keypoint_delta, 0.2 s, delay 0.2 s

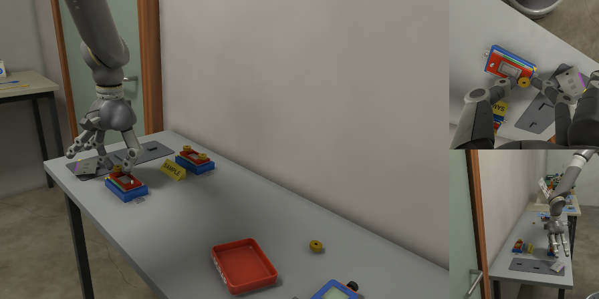R -257 396 769, 0 100 0, -92 0 39, 29, tips 0 -27 176, 30 125 157, 0 25 178, -30 124 157. Camera 457, 2 41 91, 100 -4 0

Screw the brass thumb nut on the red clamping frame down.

R500500499499500542502500460t500500500i500499500m500500500r500500500
